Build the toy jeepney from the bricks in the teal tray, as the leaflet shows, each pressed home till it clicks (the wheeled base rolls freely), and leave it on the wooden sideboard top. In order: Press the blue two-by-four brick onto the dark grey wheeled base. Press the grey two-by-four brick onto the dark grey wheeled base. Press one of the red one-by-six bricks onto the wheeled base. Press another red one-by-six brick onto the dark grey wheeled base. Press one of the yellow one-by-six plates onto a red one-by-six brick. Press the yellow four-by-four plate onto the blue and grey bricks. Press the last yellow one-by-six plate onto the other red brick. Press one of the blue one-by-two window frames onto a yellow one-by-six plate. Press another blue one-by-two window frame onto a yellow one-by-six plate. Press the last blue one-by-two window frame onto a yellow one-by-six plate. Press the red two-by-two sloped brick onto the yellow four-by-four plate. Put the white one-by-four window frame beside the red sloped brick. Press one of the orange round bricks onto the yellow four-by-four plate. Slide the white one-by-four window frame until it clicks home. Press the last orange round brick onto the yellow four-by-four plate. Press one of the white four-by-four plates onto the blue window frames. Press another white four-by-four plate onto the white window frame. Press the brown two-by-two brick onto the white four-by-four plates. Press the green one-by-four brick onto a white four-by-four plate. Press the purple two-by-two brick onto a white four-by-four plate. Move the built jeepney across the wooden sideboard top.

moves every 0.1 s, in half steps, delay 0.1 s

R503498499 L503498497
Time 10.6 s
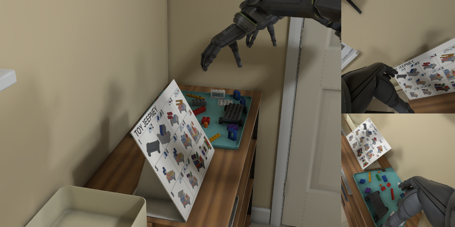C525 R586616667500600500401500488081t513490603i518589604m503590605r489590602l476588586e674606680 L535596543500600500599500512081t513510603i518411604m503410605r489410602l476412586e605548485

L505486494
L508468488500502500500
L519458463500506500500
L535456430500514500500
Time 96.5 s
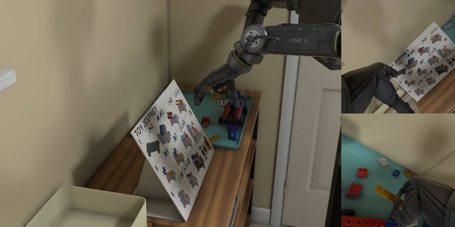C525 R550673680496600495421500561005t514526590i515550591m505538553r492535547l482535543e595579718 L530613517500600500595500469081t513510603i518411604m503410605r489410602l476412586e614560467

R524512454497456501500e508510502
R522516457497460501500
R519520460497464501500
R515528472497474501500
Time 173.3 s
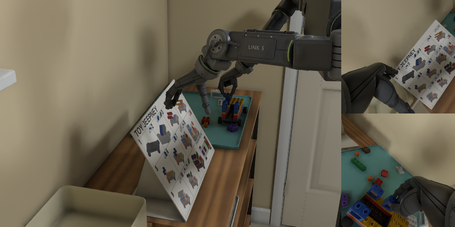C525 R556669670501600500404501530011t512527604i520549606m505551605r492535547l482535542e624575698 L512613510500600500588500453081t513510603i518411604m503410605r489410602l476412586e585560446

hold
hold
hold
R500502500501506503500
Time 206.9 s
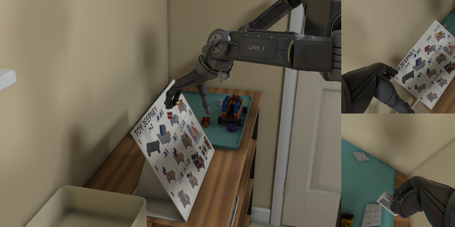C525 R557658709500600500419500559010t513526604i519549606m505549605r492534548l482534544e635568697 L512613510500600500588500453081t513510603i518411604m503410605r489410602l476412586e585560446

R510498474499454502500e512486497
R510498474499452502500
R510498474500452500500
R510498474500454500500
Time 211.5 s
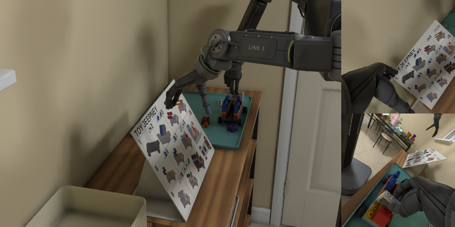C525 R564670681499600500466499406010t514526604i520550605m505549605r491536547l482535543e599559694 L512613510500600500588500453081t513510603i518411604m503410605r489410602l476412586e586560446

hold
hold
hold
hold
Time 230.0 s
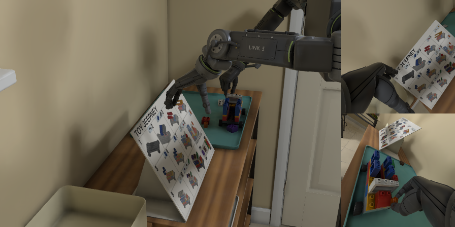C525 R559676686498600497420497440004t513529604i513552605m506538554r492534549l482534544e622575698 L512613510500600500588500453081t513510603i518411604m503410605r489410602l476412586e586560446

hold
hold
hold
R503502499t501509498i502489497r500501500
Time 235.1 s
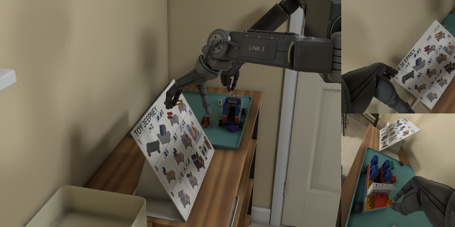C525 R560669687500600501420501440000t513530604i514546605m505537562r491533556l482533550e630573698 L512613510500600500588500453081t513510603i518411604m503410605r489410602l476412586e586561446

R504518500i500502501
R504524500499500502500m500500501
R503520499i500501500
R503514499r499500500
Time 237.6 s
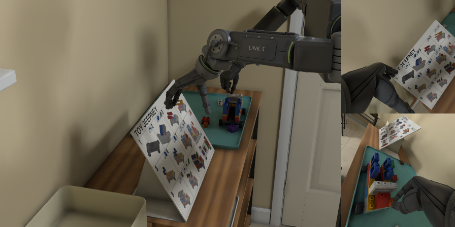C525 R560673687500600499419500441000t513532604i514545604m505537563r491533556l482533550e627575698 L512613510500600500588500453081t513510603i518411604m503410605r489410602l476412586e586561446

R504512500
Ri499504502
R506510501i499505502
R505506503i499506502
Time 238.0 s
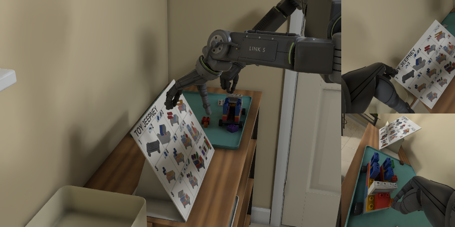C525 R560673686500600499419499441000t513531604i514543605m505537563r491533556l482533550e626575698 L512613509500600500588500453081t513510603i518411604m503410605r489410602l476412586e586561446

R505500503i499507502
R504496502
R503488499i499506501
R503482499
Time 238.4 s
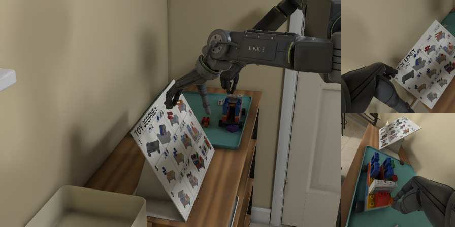C525 R560673687500600499419500441000t513532604i513548606m505537563r491533556l482533550e627575698 L512613510500600500588500453081t513510603i518411604m503410605r489410602l476412586e585561446

R503484499i500500499
Ri501497499
hold
Ri500498500
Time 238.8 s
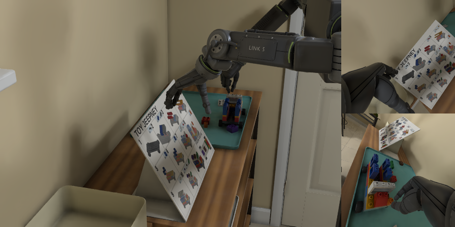C525 R560671687500600500419500441000t513532604i514548605m505537563r491533556l482533550e629574698 L512612510500600500588500453081t513510603i518411604m503410605r489410602l476412586e586561446

hold
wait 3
R502484496500502500500e520504496
R503470495500508500500
R504466491500520500500
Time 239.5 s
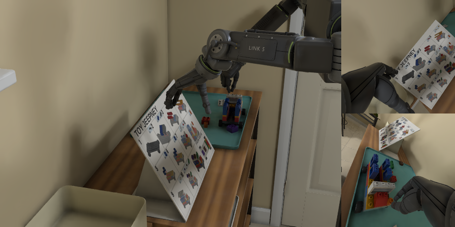C525 R560670687500600499419500441000t513532604i513547606m505537563r491533556l482533550e630574698 L512613510500600500588500453081t513510603i518411604m503410605r489410602l476412586e586561446

R509472486501532498500
R508482484503540499500
R507488481502544501500e507474499
R504492482499542502500e503478499
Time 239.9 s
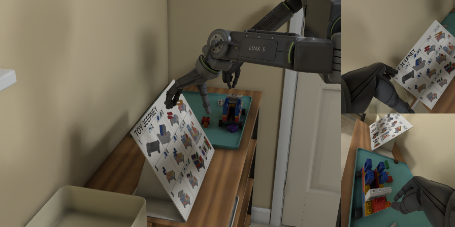C525 R561665685501600500411501455000t513532604i513547606m505537563r491533556l482533550e635571697 L512612510500600500588500453081t513510603i518411604m503410605r489410602l476412586e586561446

R505494480499538502500
R505496480499538502500
R507498481499540502500e536528493 Le500498500
R505498480499544502500e538536489
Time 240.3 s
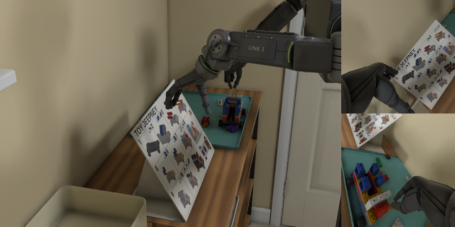C525 R562664682501600500402501478000t513532604i513547606m505537563r491533556l482533550e637569696 L512613510500600500588500453081t513510603i518411604m503410605r489410602l476412586e586561446

R505500480500546500500e528536491
R502500481502544501500e519534493
R503500484502540501500e506524496
R504504486501532503500e496512500
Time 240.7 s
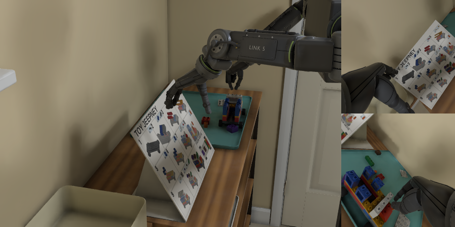C525 R563664678501600500400501505000t513532604i513547606m505537563r491533556l482533550e643576695 L512612510500600500588500453081t513510603i518411604m503410605r489410602l476412586e586561446

R502508490499524502500e488506503
R503508493499516502500e483502503
R503506497500508500500e490502502
hold
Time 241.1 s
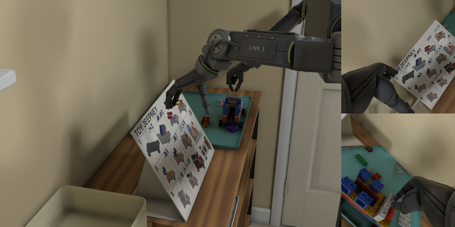C525 R563666676500600500402500522000t513532604i513547606m505537563r491533556l482533550e642577695 L512613510500600500588500453081t513510603i518411604m503410605r489410602l476412586e586561446

R503500499
hold
hold
R502504496e483490503 Le497492501
R503510493e478490505
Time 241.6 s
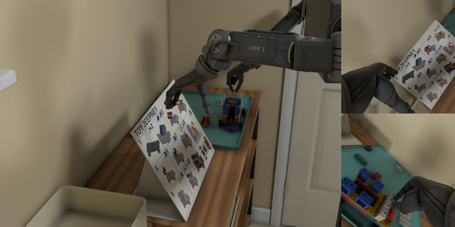C525 R563666676500600500403500523000t513532604i513547606m505537563r491533556l482533550e641577695 L512613510500600500588500453081t513510603i518411604m503410605r489410602l476412586e586561446

R503510493e473490505
R502510496e480492506
R501508498
R503508499
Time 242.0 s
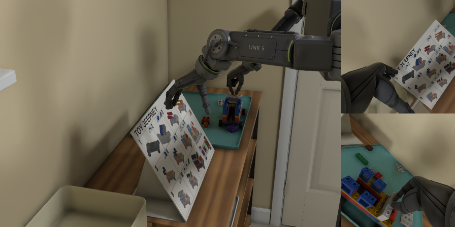C525 R563668675500600500403500523000t513532604i514547605m505537563r491533556l482533550e638576696 L512613510500600500588500453081t513510603i518411604m503410605r489410602l476412586e585560446

R504510502i500501500
R503514503e480496504
R502514505e480494504
R502518505t500498501e476496504
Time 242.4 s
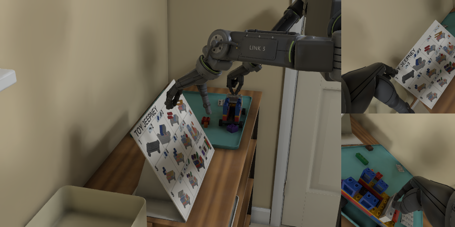C525 R563668675500600500403500523000t512533604i514546605m505537563r491533556l482533550e636575696 L512612509500600500588500453081t513510603i518411604m503410605r489410602l476412586e585560446

R503520508i499502501e483498503
R503522508t500497501i499503501e483500503
R502524510e483500503
Re480500504
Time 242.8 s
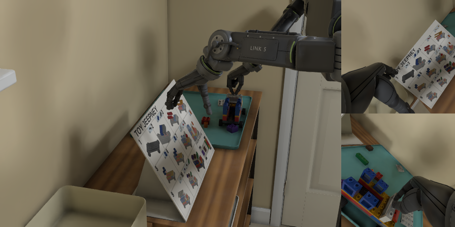C525 R563668675499600501403499523000t512533604i514546605m505537563r491533556l482533550e634574697 L512613509500600500588500453081t513510603i518411604m503410605r489410602l476412586e585560446

Rt500496501i499504501
R503524508t500496502
hold
Ri499505501
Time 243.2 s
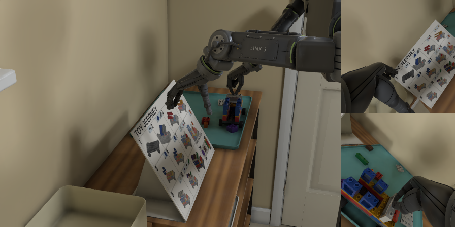C525 R563668675499600501403499523000t512533604i514546605m505537563r491533556l482533550e634574697 L513613509500600500588500453081t513510603i518411604m503410605r489410602l476412586e585560446

Rt500494502
Rt501493502i499504501
R501518507
R499512506t501492502
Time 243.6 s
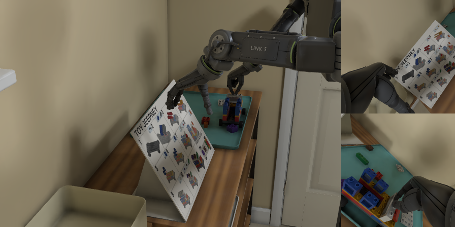C525 R563668675500600501403499523000t512534604i514547605m505537563r491533556l482533550e634574697 L513612509500600500588500453081t513510603i518411604m503410605r489410602l476412586e585560446

R500506504t501491502i499504502
R499500502e495494502
R502498501e495492502
R504496502t501493502e497492501
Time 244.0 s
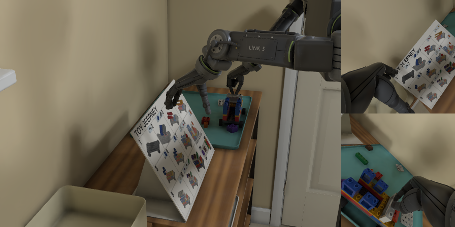C525 R563668675500600500403500523000t513530605i513547606m505537563r491533556l482533550e634573697 L512613510500600500588500453081t513510603i518411604m503410605r489410602l476412586e585560446

R504494506t500499500e500494500
R504494511t500504499i500503500e502492501
R506496511t499506499i500498499
R505500509t499504499i500497499
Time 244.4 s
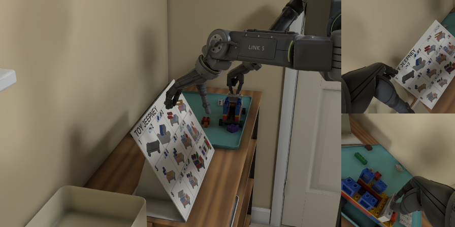C525 R563668677500600500403500523003t513528605i513550607m505537563r491533556l482533550e634572697 L512612510500600500588500453081t513510603i518411604m503410605r489410602l476412586e585560446

hold
Ri500498499
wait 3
R501500503
R501500507
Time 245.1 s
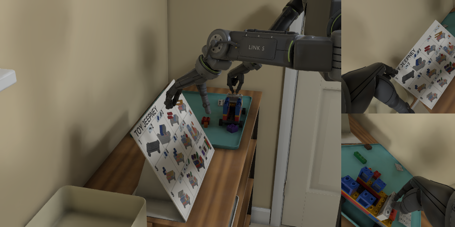C525 R564668678500600500403500523000t512531605i514547605m505537563r491533556l482533550e635571697 L512612510500600500588500453081t513510603i518411604m503410605r489410602l476412586e585560446

R501502507499502502500
R503502503
R502504501
R503504499e489496504
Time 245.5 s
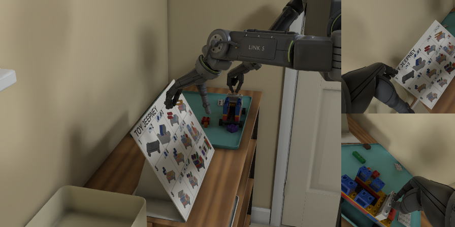C525 R564668679500600500403500524000t512531605i514547605m505537563r491533556l482533550e635571697 L512612510500600500588500453081t513510603i518411604m503410605r489410602l476412586e585560446

R503506499
R503510499
R500512500t501499500
R501514503
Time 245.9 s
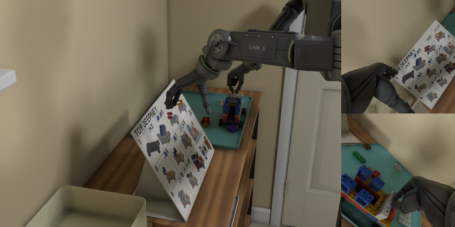C525 R564668678499600500403499524000t512532604i514547605m505537563r491533556l482533550e633571697 L512613509500600500588500453081t513510603i518411604m503410605r489410602l476412586e585560446

hold
Ri500501501
Rt501503499i501497499m500500499
Rt501510497i501491497m500500497r500500498l500500498
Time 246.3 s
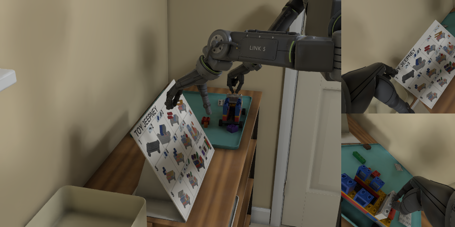C525 R564668678499600500403499524000t512532604i514546605m505537563r491533556l482533550e633571697 L512613509500600500588500453081t513510603i518411604m503410605r489410602l476412586e585560446

Rt502515495i503486494
Rm500500497r500500497l501500498
Rt500498501i498505501m500500502r500500501l500500501
Rt500496502i495507502
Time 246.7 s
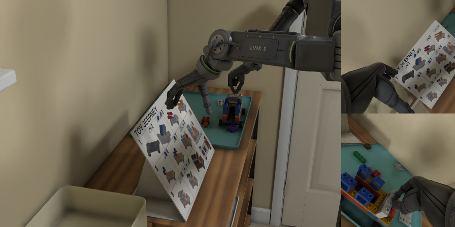C525 R564669678499600500403500524000t513534603i519541604m505537560r491533554l482533548e633571697 L512612509500600500588500453081t513510603i518411604m503410605r489410602l476412586e585560446

R497510503
R498508504t500496502
R501508507t500496501
R503508512i498503501
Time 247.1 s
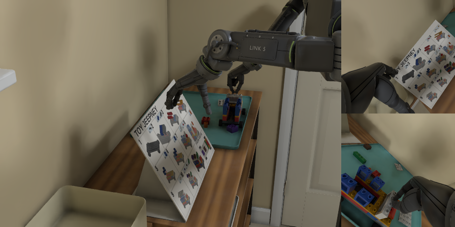C525 R564668678500600500403500524000t512533604i514545605m505537562r491533555l482533550e633571697 L512613509500600500588500453081t513510603i518411604m503410605r489410602l476412586e585560446

R505508518500500500500t500496501
R507508523t501496501
R507508528i498504501
R507508528
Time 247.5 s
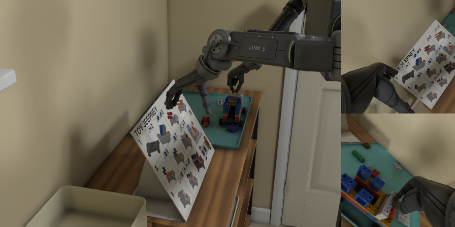C525 R564668680500600500403500523000t512532604i514545605m505537562r491533555l482533550e634570697 L512613509500600500588500453081t513510603i518411604m503410605r489410602l476412586e585560446

R507508528i499505501
R507508523t502496502i498505501
R505508518i498506501
R503508512
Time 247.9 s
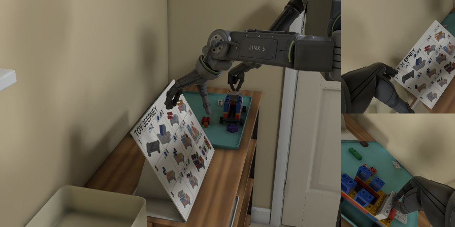C525 R565668685499600500403500523000t512532604i514546605m505537562r491533555l482533550e636570697 L512613509500600500588500453081t513510603i518411604m503410605r489410602l476412586e585560446

R503508508t501495501
R502506505i500499500
R503502503t500494501i500497500
R501498503
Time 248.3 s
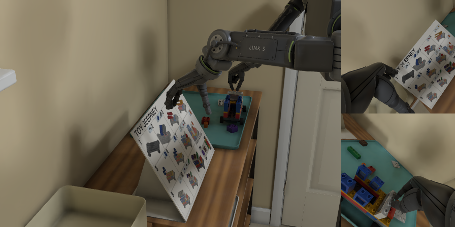C525 R566668686500600500403500523000t514533605i513550606m505537562r491533555l482533550e636569697 L512613509500600500588500453081t513510603i518411604m503410605r489410602l476412586e585560446

R502490501t499494501i500498499
R503484499
R503484499t499501499
Rt499504499
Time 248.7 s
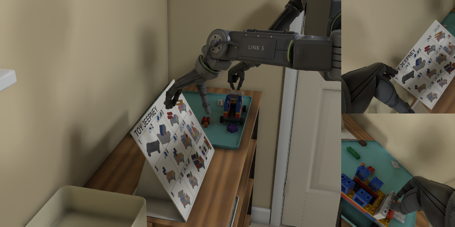C525 R565667686500600500403500523002t513527606i513547605m505537562r491533555l482533550e637568696 L512613510500600500588500453081t513510603i518411604m503410605r489410602l476412586e585560446

hold
hold
hold
Rt500501500
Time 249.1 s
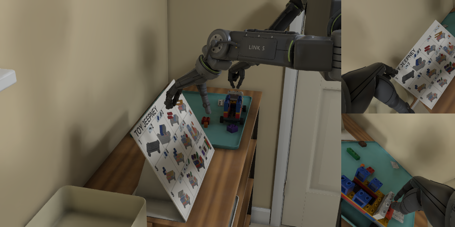C525 R565666686500600500403500524000t512531605i513547605m505537562r491533555l482533550e638568696 L512612510500600500588500453081t513510603i518411604m503410605r489410602l476412586e585560446

R503496499t500497500i499503500
R499486493t500491500i499509500
R490474484500502500500t500490500i499510500
R468468463500506500500
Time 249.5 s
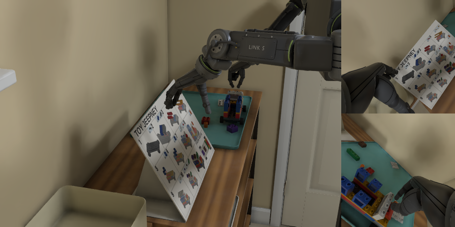C525 R565665686500600500403500524006t512526605i513552605m505537562r491533555l482533550e638568696 L512612510500600500588500453081t513510603i518411604m503410605r489410602l476412586e585560446

R448472441500510500500i500504500
R432480422500512500500
R425490415500512500500
R423498409500512500500
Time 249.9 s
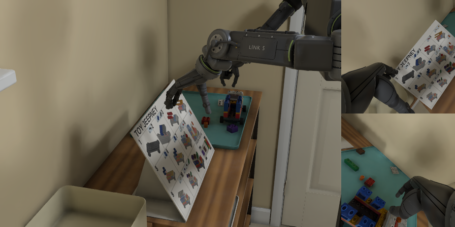C525 R555660676500600500404500529014t512521605i513558605m505537562r491533555l482533550e632569697 L512613510500600500588500453081t513510603i518411604m503410605r489410602l476412586e585560446

R423504409500514500500
R426520413500514500500
R430540419500512500500
R441566433500510500500
